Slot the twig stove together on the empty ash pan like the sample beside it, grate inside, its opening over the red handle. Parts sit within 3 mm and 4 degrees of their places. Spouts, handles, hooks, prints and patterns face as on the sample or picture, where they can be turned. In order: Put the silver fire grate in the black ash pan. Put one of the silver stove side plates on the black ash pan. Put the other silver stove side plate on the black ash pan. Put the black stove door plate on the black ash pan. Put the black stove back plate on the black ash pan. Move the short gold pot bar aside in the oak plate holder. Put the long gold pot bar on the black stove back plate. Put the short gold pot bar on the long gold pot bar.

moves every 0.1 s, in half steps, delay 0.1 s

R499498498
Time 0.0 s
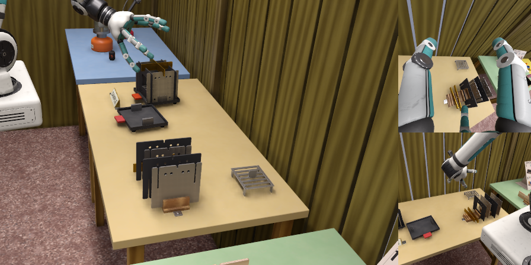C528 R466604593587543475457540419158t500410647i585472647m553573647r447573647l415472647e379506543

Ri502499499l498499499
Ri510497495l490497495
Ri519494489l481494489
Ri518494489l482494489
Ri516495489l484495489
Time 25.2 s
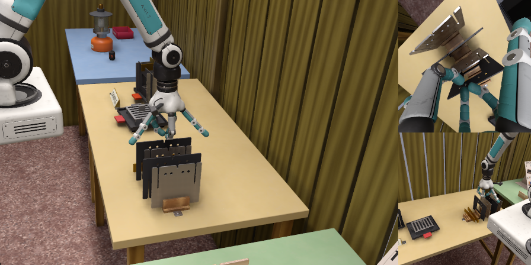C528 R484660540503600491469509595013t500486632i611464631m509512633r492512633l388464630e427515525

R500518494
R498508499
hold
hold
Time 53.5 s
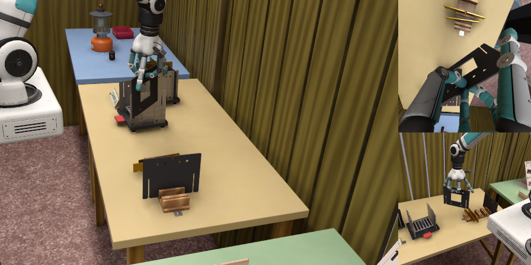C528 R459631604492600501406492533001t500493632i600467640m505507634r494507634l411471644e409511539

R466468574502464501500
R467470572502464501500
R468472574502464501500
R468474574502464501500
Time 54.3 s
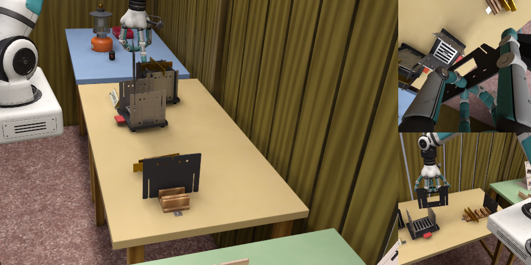C528 R445622639492600497403491478001t500493632i600467640m505507634r494507634l411471644e408519556

R471506565502466501500
R475520549502472501500
R486536527502484501500
R495536509502494501500
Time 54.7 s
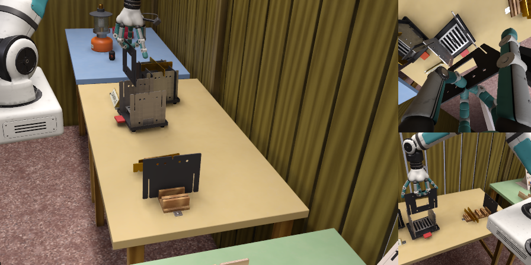C528 R440628650492600495410491458001t500493632i600467640m505507634r494507634l411471644e408526565

R498524499
R499512496
hold
hold
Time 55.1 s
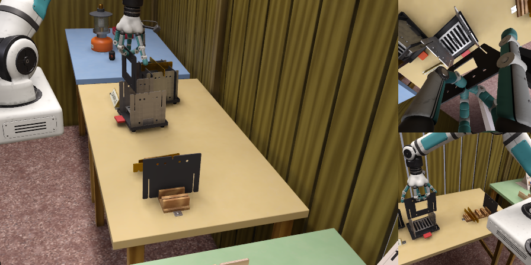C528 R440632650492600496410491458001t500493632i600467640m505507634r494507634l411471644e409527567

Rm488482479r511483481l500500501
hold
hold
R499502498
R497512497500498500500
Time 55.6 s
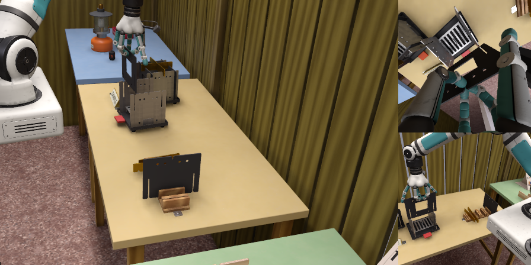C528 R440632650492600496410491458001t500493632i600467640m505507634r494507634l410471645e409528567

R497520497
R499524498
R499536496
R499548496
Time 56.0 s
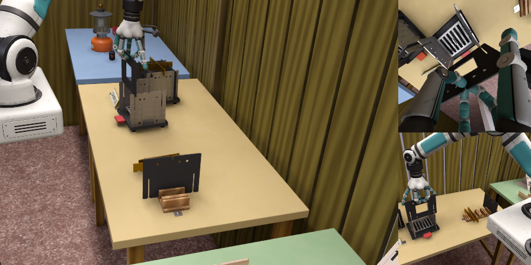C528 R440638651492600496410491457001t500493632i600467640m505507634r494507634l411471645e410530569

R499552496
R499550498
R499538498
R499526498
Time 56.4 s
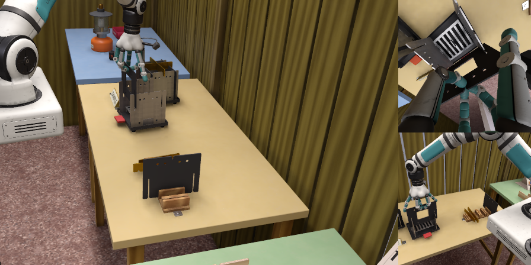C528 R439651650492600495410490457001t500493632i600467640m505507634r494507634l411471645e411535573

R499518496
R499514496
R501504498
hold
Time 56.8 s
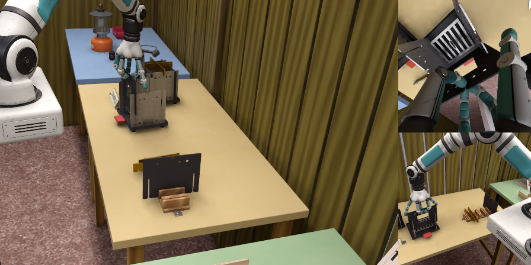C528 R439656650492600495410491457001t500493632i600467640m505507634r494507634l411471645e412536574

R499494498
hold
R499496498
R501504498
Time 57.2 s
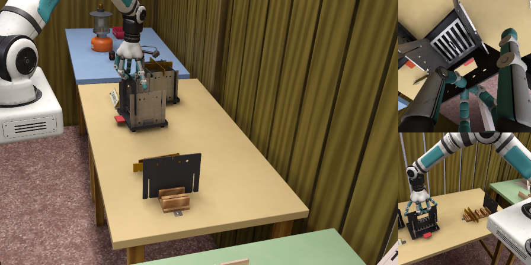C528 R439656650492600496410491457001t500493632i600467640m505507634r494507634l411471645e412536574

R499516498
R499532498
R499544496
R499542496
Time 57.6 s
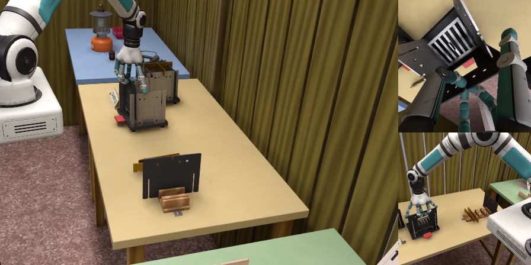C528 R440663650492600495410491457001t500493632i600467640m505507634r494507634l411471645e413540577

R499534498
R499520498r510482481
R499510496
R499502496
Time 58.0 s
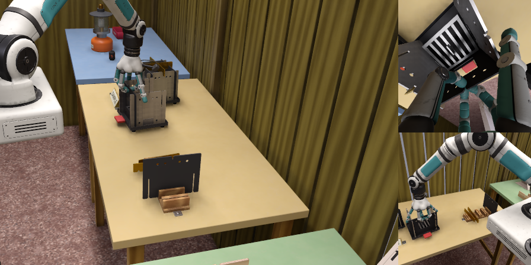C528 R440670650492600496410491457001t500493632i600467640m505507634r494507634l411471645e414543579

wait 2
R499500498t500510491m494490490r505490491
R499498498t500500501m500499500r500499500
Rt500499500m500501500r500501500
Rt500499500m500501500r500501500
Rt500499499m500501499r500501499
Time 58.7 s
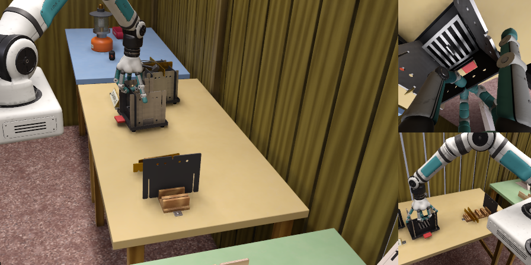C528 R439670651492600496410491457005t500491633i600467640m507508635r493508634l411471645e414543579

Rt500499499m500501499r500501499
Rt500495499i501500499m502504499r498504499l498499499
Rt500493500i507498495m502504499l488496493
Rt500496500i510497492l484495490
R501496498m501501499l484495489
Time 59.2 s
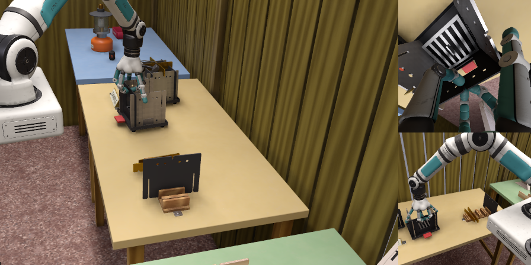C528 R439670650492600496410491457014t500485632i605466636m508512633r491512633l402468640e414543579

R501486498i507498494l488496491
R500472494500502500500i505498496r500500499l491497493
R505454483500506500500t500500501
R511442468500512500500l497499497
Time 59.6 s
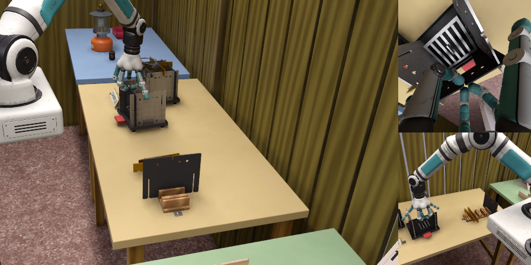C528 R440664649492600496409491459014t500485632i612464630m509512633r491512633l388464630e413540577

R523452440500524500500i501500498
R533472414499534498500
R538484403499536498500i503499497
R536486402498536499500
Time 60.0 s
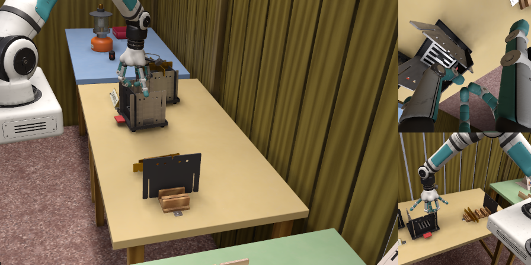C528 R447657633492600497402492481014t500485633i610464632m509512633r491512632l388464629e415529565

R536488402498538499500i504499496
R538490403499538498500i503499497
R538492405499536498500
R536494404498536499500
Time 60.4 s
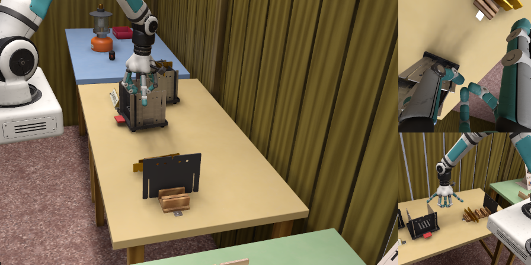C528 R455655611492600499401493510014t500485633i611464631m509512633r491512632l387464629e417521553

R536496404500538500500
R538496405501538498500
R536494404499536498500
R536494404498536499500
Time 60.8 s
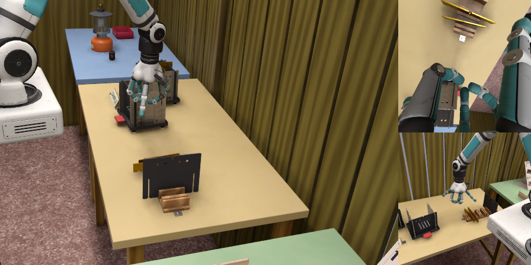C528 R464655590493600502408493538014t500485633i612464630m509512633r491512632l387464629e419516542

R536496404498538499500
R538496405499538498500
R536496404499536498500
R536496404498536499500
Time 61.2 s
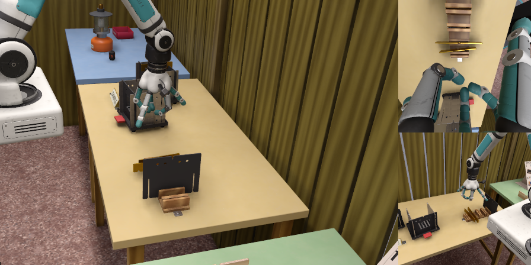C528 R472654569494600503423493563014t500485633i612464630m509512633r491512632l387464629e420513532

R538498405498536499500
R538500403499536498500
R536500402499538498500
R536502402501538498500
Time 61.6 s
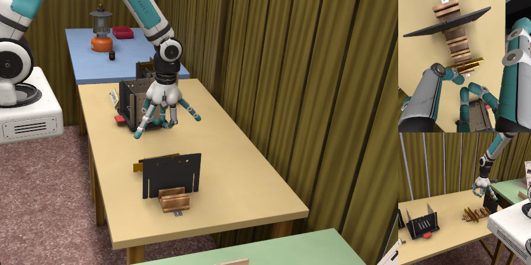C528 R481654548496600505444494583014t500485633i612464630m509512633r491512632l387464629e423512524

R535506406501536498500
R533512414498534499500
R525524436498526499500
R515534461498516499500
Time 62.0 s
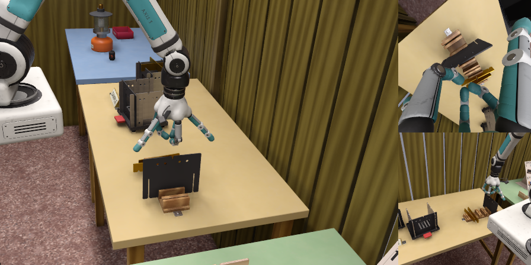C528 R488657530498600506466494594014t500485633i612464630m509512633r491512632l387464629e428514517

R506530481
R500520494
R499510498499500498500
hold
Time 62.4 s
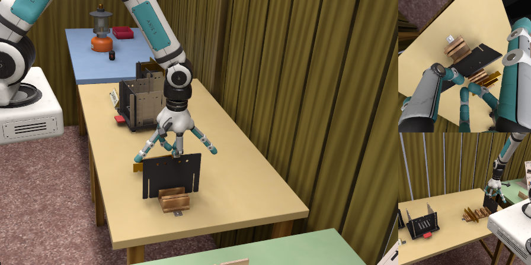C528 R489663528498600505469495595014t500485633i612464630m509512633r491512632l387464629e432517517

hold
hold
R498498499
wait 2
R498500501
hold
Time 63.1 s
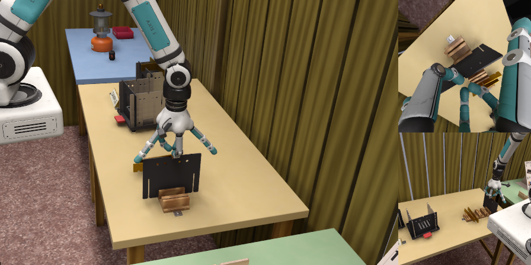C528 R489663528499600505469495595014t500485633i612464630m509512633r491512632l387464629e432517517

hold
hold
R499506498
R499516498
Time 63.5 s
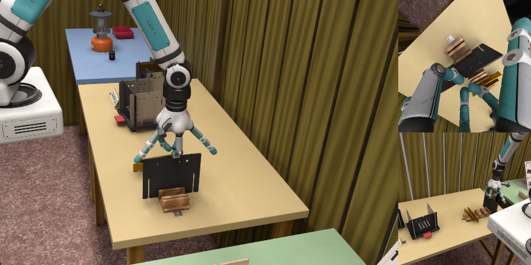C528 R489664528498600505469495595014t500485633i612464630m509512633r491512632l387464629e433517517

R499524498
R499528498t500502500i501500499m499499500r501499500
R499526498t500505500m497496500r503496500
R499518498t500505500
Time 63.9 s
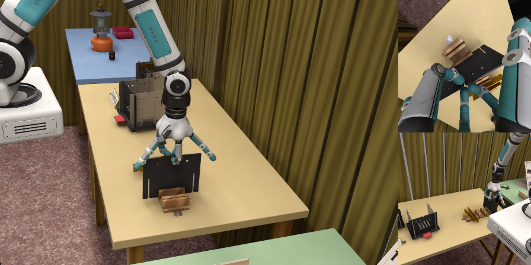C528 R489670528498600505469495595011t500487633i611464631m508511633r492511632l387464629e437520517

R498508499t500505500i502499498m497496500r503496500
Rt500505500m496496500r503496500
Rt500505499m496495500r504496500
Rt500504497m497497497r503497497
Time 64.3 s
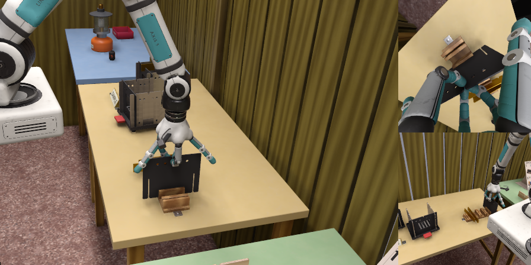C528 R489671528498600505469495595003t500492634i612464630m506507635r493508634l387464629e438521518

Rt500511489i498501501m493491489r507492490l504501504
Rt500517482i495502504m490486483r510487484l506502505
R499496498t500519481i493502506m489484482r511485483l506502505
R499486498502500501500t500519481i494502505r511484483l506502505
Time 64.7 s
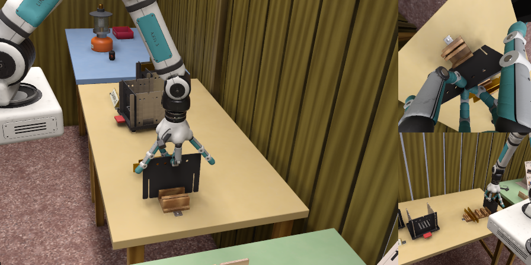C528 R489671528498600505469495595001t500493633i605466636m505508634r495508633l393465634e438521518

R499472498504500501500i496501503l506502505
R498450499506500502500l506502505
R496432505506502502500i498501501l506502504
R493426531502512501500t500519480l506502504
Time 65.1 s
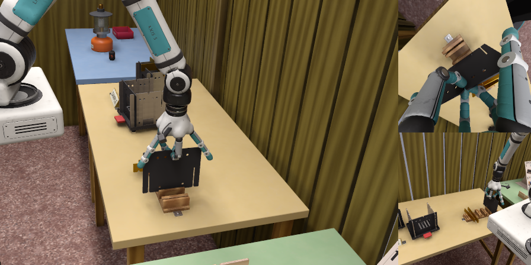C528 R489662528497600509470491595001t500493633i600467640m506508634r495508633l399467639e431516516

R487432561498522501500i498501501
R482444584495528503500i495501503m489483482l505502503
R483456595497530503500i494502503
R482462599498532501500
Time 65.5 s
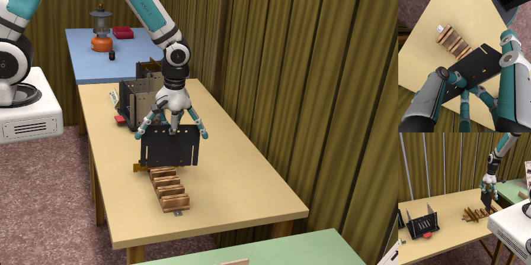C528 R485650546497600506489494599001t500493633i596469642m505508634r495508633l405469642e422512522

R481462596498532499500i496501502r510483483l503501501
R481462596498532499500i495501502l503501501
R480464598500532500500
R482466599500530500500l503501502
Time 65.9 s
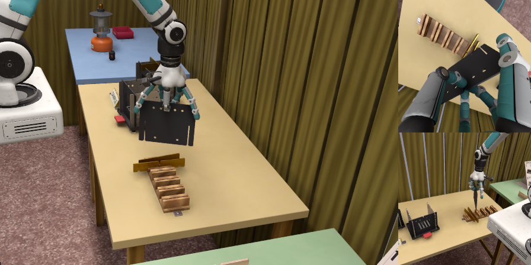C528 R481642568499600504514496599001t500493633i590470644m505508634r495508633l408471644e417511528

R481466596500530500500
R481468596500530500500
R480468598500530500500
R480468598501530498500
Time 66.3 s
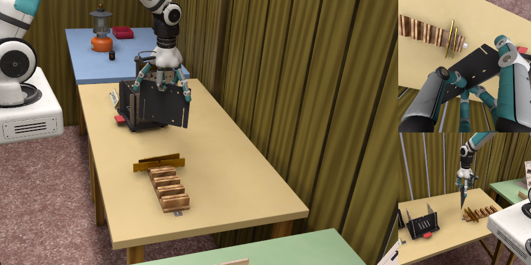C528 R477636591501600503536497593001t500493633i589471645m505508634r495508633l410471645e415512536

R483468597501530498500
R483470597502530499500
R480470598502530499500
R480470598502530499500t500520479m490483483l499499499
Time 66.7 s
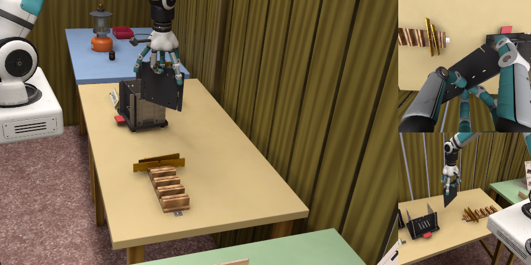C528 R473630614503600503557496582001t500493633i589471645m505508634r495508633l410471646e415515545

R480470598502530499500
R480472598503530497500
R480476598503530497500r509483483l501500500
R480478598503530497500
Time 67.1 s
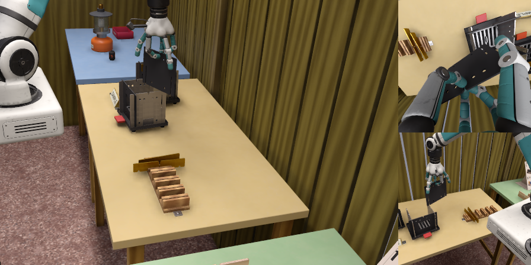C528 R469625637505600503574494567001t500493633i589471645m505508634r495508633l410471645e415522556

R480482598505532497500
R481490594505532497500
R484502585504528499500
R488520557504518499500
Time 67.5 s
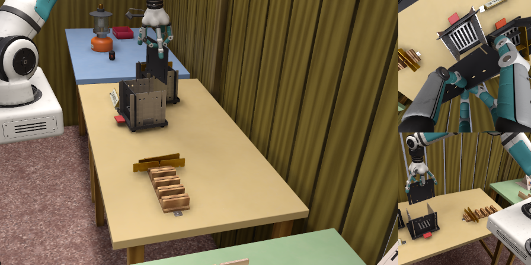C528 R466624658508600503588492547001t500493633i589471645m505508634r495508633l411471645e416532569

R492534527502510499500
R498528506
R501516498m491482483
R499504496
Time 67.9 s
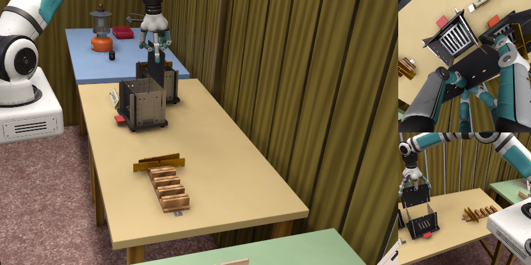C528 R465632663508600503590491543001t500493633i589471645m505508634r495508633l411471645e416537573

hold
hold
hold
hold
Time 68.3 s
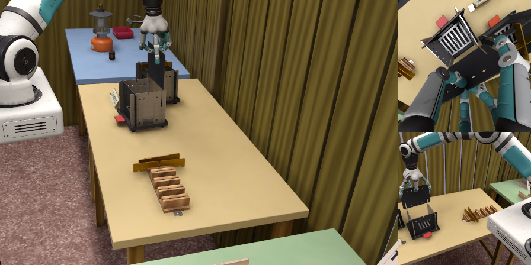C528 R465632662508600504590491543001t500493633i589471645m505508634r495508633l411471645e416537573

R500494494
hold
hold
hold
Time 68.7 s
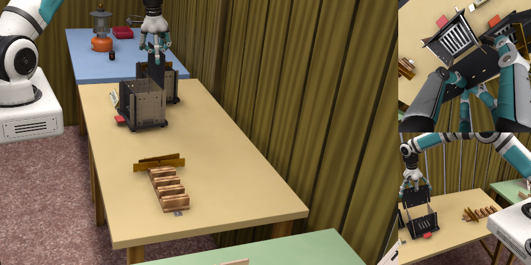C528 R465632662508600504590491543001t500493633i589471645m505508634r495508633l411471645e416537573

R499502496
R499512496
R499518496t500520477m492482483r508482483
R499522496
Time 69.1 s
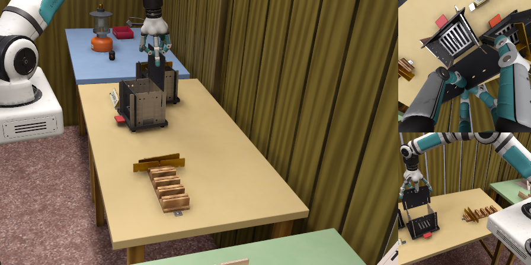C528 R465635662508600504590491543001t500493633i589471645m505508634r495508633l411471645e417538573

R499536496
R499546498
R499550498
R499548498
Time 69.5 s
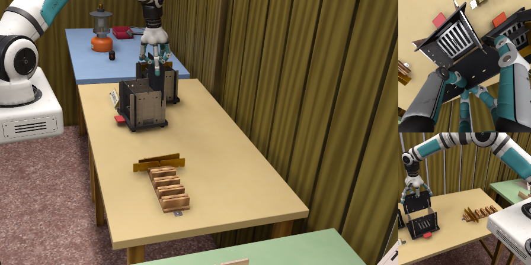C528 R465646662508600503590491543001t500493633i589471645m505507634r495508633l411471645e418542576

R497538495
R497526495
R499518498
R499514496
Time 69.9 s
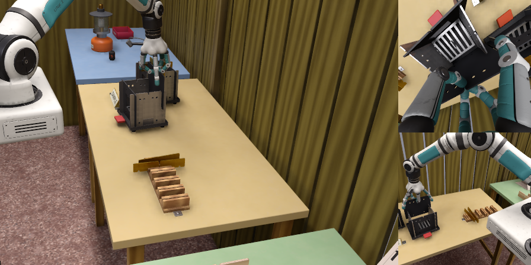C528 R465654662508600504590491543001t500493633i589471645m505508634r495508633l411471645e419545578

R499504496
hold
R499494498m493482484r507482484
hold
R499496498
R499504498
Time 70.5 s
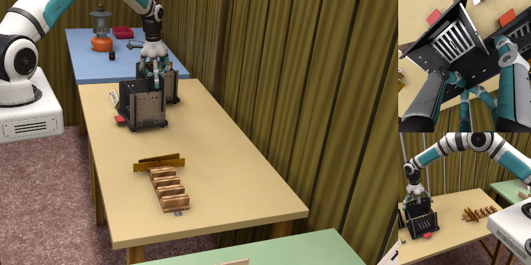C528 R465656662508600504590491543001t500493633i589471645m505507634r495508634l411471645e419546578

R499514496
R499530496
R499544498
R499542498
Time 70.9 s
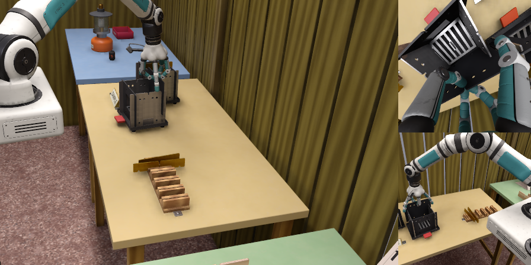C528 R465662662508600504590491543001t500493633i589471645m505507634r495508634l411471645e420550580

R499532498t500521476
R499518496
R499510496
R499500498
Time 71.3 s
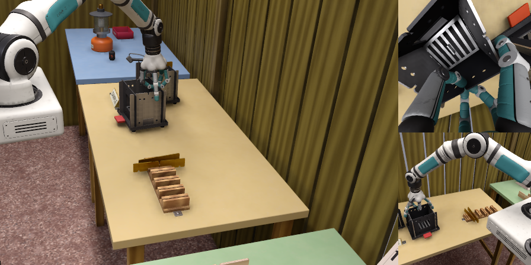C528 R465669662508600504590491543001t500493633i589471645m505507634r495508634l411471645e421553582

hold
hold
R499500498t500512489m496491493r504490493
R499498496t500500501m500499500r500499500
Rt500499500m500501500r500501500
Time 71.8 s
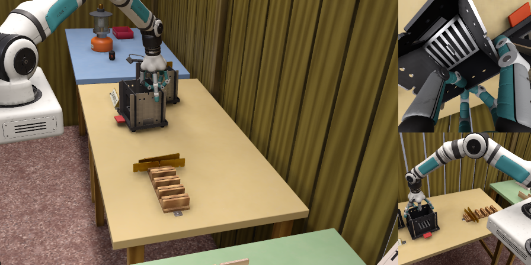C528 R465669662508600504590491543001t500493633i589471645m505508634r495508634l411471645e421553582

Rm501501500r499501500
Rt500499499
R499498498t500499499m501501499r499501499
Rt500495499i502500499m502504499r498504499l498500499
Rt500493500i511497494r498503499l488496493
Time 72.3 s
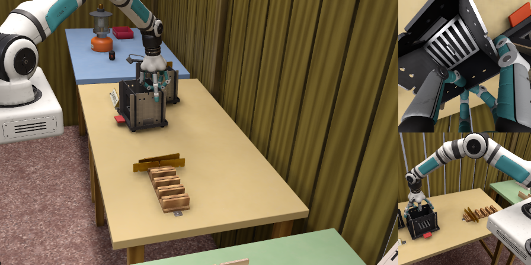C528 R465670662508600504590491543007t500490633i590471645m508510634r493510633l411471645e421553582

Rt500495500i516495491m501503499l487496492
Ri514496492m500501499l487496492
R499488498i512496491m500500499l489497492
R499476496i509497493l492497494
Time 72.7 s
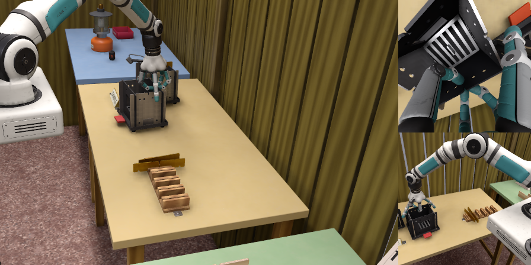C528 R465669662508600504590491543014t500485633i606466635m508512633r491512633l396466636e421553582

R501458490501504498500l493498495
R504444478501510498500i504499496
R510448457498520499500l496499497
R514462435496530499500
